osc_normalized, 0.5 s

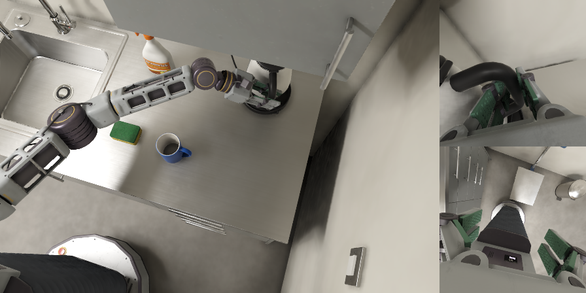R 352 24 1322, 0 0 -100, 0 -100 0, 112. L 653 872 1070, 87 13 -48, 12 -99 -5, 24. Camera 689 384 2035, -14 29 -95, 95 30 -5

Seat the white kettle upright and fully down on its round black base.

[0.001, 0.002, 0.000, 0.000, 0.000, 0.000, -1.00, 0.000, -0.002, 0.003, -0.008, -0.002, 0.004, 1.00]
